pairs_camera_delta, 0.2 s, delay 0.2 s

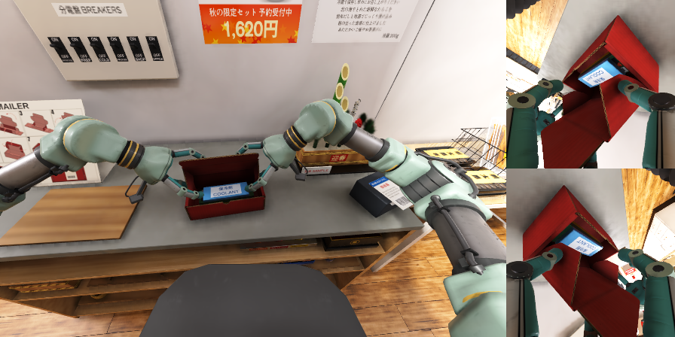R -9 15 517, -69 54 48, -63 -13 -77, 94, tips 0 -55 147, 46 27 147, -48 28 146. L -162 32 497, 65 38 66, -76 30 58, 93, tips 0 54 147, 47 -27 147, -48 -28 147. Base. Head 0 42. Camera 498, 0 -74 -67

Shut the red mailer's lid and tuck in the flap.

R: position x=+21 y=+31 z=+4 rotation rx=+7.7 ry=+0.6 rz=-4.4 grip=-8 thumb thumb_x=+0 thumb_y=+5 thumb_z=+0 index index_x=-5 index_y=-4 index_z=+0 middle middle_x=+6 middle_y=-3 middle_z=+1 | L: position x=-13 y=+36 z=-1 rotation rx=+6.2 ry=-2.5 rz=+6.3 grip=-1 thumb thumb_x=+0 thumb_y=-1 thumb_z=+0 index index_x=+0 index_y=+0 index_z=+0 middle middle_x=+1 middle_y=+1 middle_z=+0 | base forward=+0 left=+0 turn_left=+0.0
